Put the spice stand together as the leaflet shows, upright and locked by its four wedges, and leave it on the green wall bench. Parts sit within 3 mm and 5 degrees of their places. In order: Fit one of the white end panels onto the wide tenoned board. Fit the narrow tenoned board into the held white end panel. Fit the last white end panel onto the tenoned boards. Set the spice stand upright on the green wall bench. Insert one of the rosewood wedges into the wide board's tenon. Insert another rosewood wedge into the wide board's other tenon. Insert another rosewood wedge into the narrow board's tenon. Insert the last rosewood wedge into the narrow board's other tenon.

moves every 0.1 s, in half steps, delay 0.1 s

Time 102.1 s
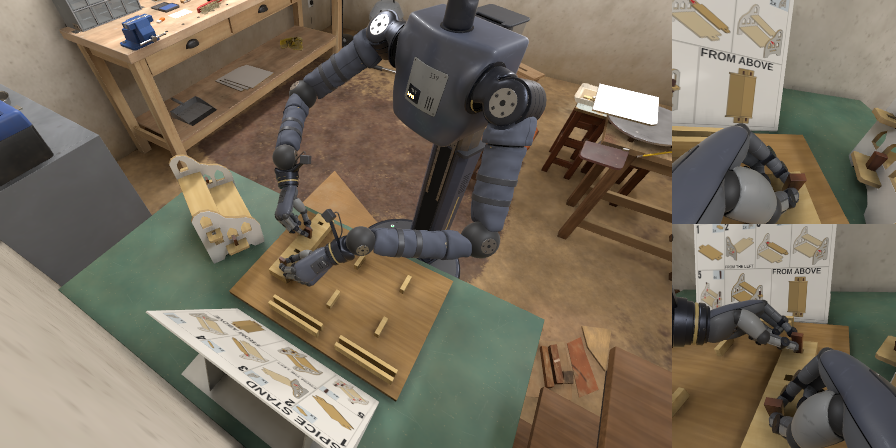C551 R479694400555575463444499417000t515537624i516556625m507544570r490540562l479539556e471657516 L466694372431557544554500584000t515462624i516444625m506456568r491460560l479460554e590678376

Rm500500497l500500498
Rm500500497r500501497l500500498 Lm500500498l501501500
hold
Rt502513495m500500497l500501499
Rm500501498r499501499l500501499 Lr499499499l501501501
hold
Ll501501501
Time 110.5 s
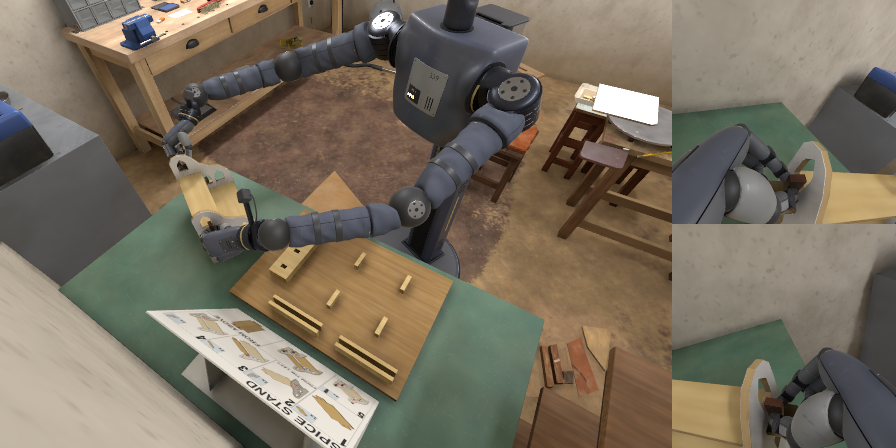C551 R385672448531570435409501458000t515537624i516556625m507545563r490543557l479540552e460636523 L421671383453551572583497556000t515462624i516444625m506456565r490459557l480462554e540647377

L490516494
L490512494501500498500
hold
hold
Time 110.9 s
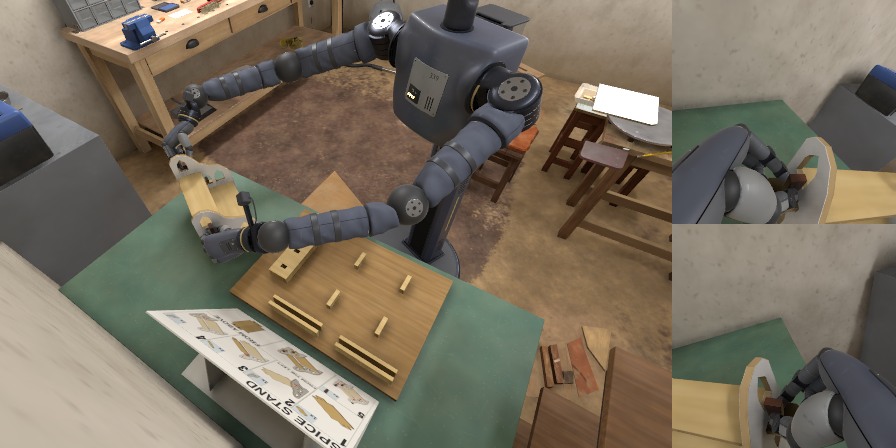C551 R385673447531570435409502458000t515537624i516556625m507545563r490543557l479540552e460636523 L420673384454551572583496556000t515462624i516444625m506456565r490459557l480462554e539647378

Rt501510497i502490497l500499501 Lt501489496i502510496l500500501
Rt500503499i500497499 Lt500496499i500504499l500500501
Rt500499500i500501500l500501500 Lt500501500i500499500l501500500
Rt500498500i500502500l500501500 Lt500502500i500498500l501500500
Rt500497500i499503500 Lt500503500i500497500
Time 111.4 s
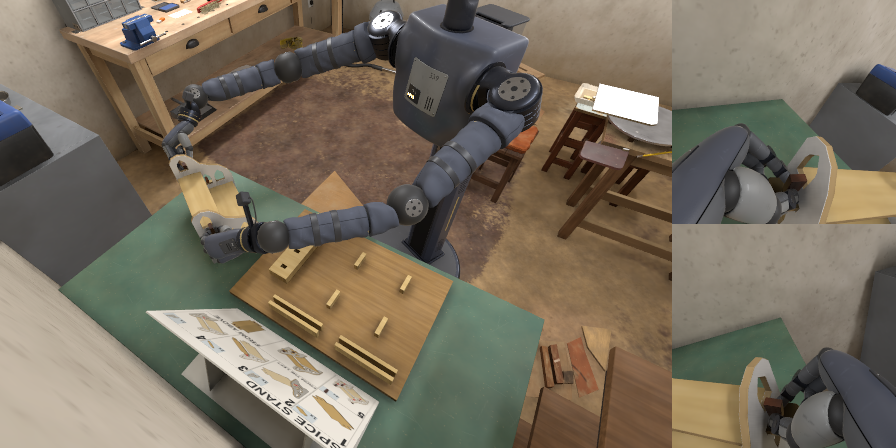C551 R385673447531570435409502458001t515535624i516557625m507545563r490543556l479540553e460636523 L420673384454551572583496556000t515464624i516443626m506456565r490459557l479462554e539647378

Rt500496500i499504500 Lt500504500i499496500
Rt500496500i499505500m500498503r500498503l500500502 Lt500505500i499494500m500500502r500501502l500500502
Rt500497500i499505500m500498505r500499503 Lm500500504r500501506
Rt500498500m499499508r500498506l501499505 Lm500500504l500499504
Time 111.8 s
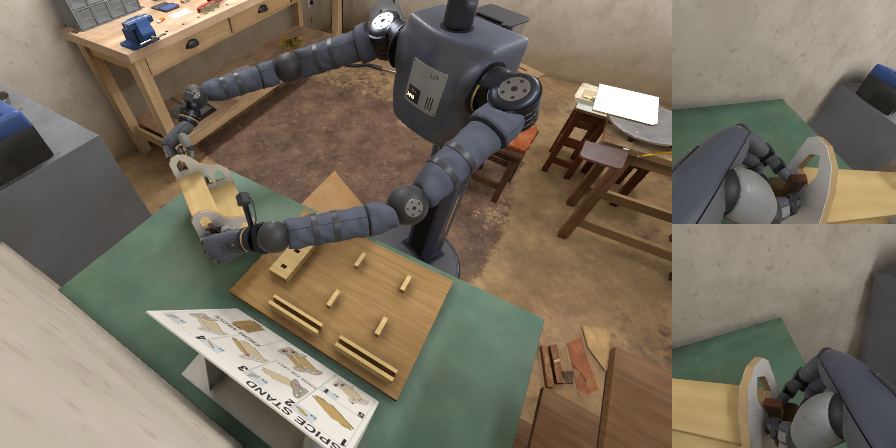C551 R385673447531570435409502458007t515531624i515562625m507544565r490542558l478540554e460636523 L420673383454551572583495556007t515469624i515438625m506456566r490460559l479462555e539647378

Rr500499505 Lm500499504
Rm500501504r500500504l501500504 Lm500499503r500500502l500499503
R491502501m500500502r500500502l500500502 L492504492m500500502r500500502
R488500504m500500502r500500502 L494502489m500500502r500500502
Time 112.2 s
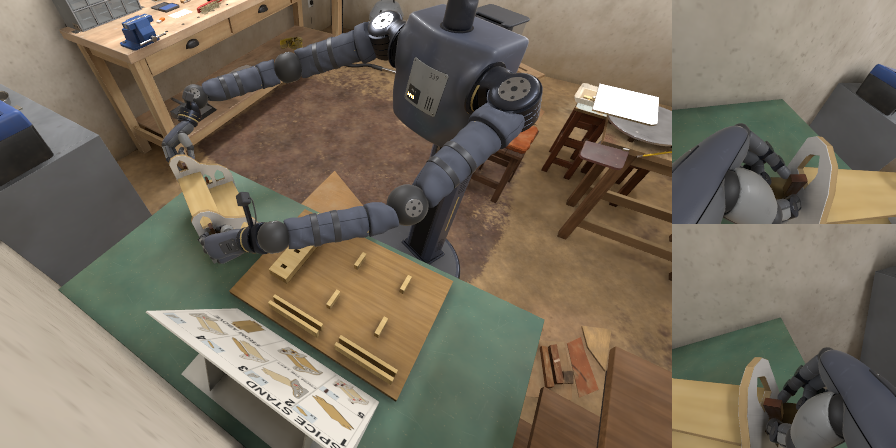C551 R385673447531570435409502458009t515530624i515565626m506543572r490541564l479539559e460636523 L420673383454551572583495556010t515470624i515435626m506455571r490460564l479461559e539647378

R485492509m500500502 L499496482
R485484515 L506490476m500500502
R492470529r500500501 L520478472e547510450
R504460538 L537468479m500501501e563514437
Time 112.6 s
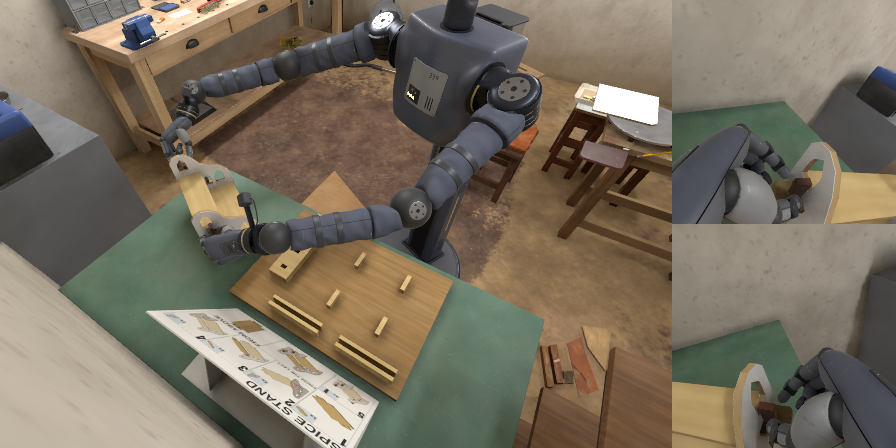C551 R383669450531570435409502458009t515530624i515565626m507543574r490541565l479539559e460635523 L423670380454551572583496556010t515470624i515435626m506456573r490460565l478461560e540647376

R529454540 L551458502e577518435
R550452536 L559454525500502500500
R556456532 L557456530
R549462527 L548460526
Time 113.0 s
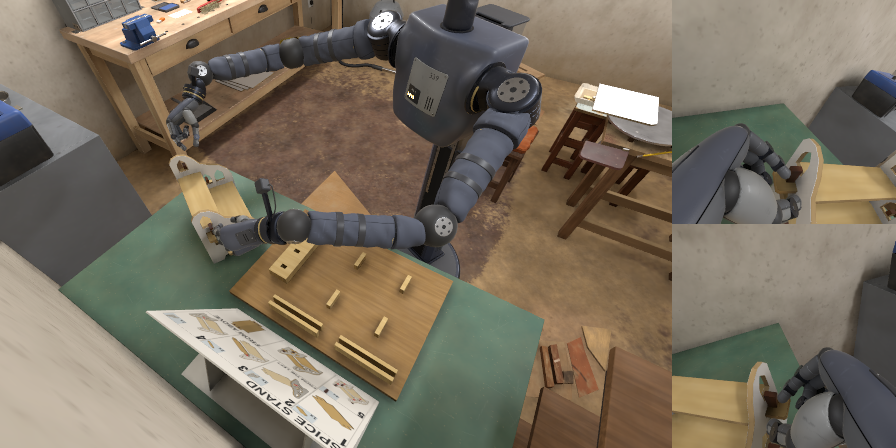C551 R392659459531570435409502458009t515530624i515565626m507543574r490541566l479539559e462632539 L435661382454552572583496556009t515470624i515435625m507456574r490460565l478461560e553650365

R534474518 L533474520
R520484510499498497500 L520484510
R507494503 L507494503
hold
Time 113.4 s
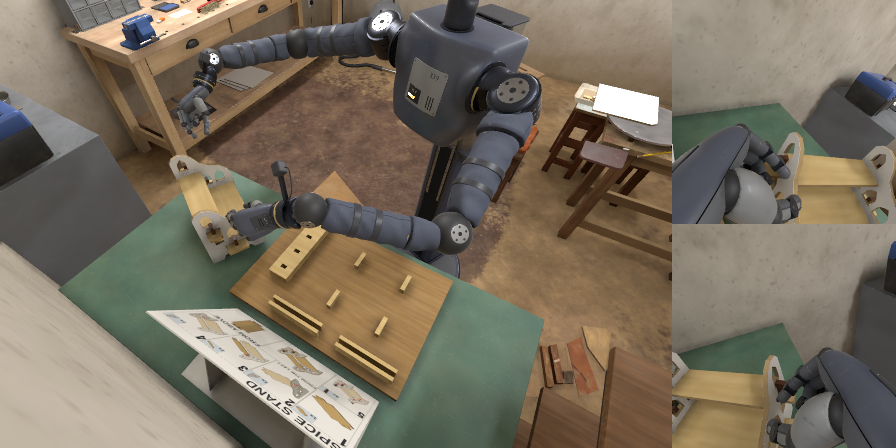C551 R399653463531569435409502458009t515530624i515565626m507543574r490541566l479539559e467629551 L442655387454551572583496556009t515470624i515435625m507456574r490460565l478461560e560651360

hold
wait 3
L494502498
L493502495
hold
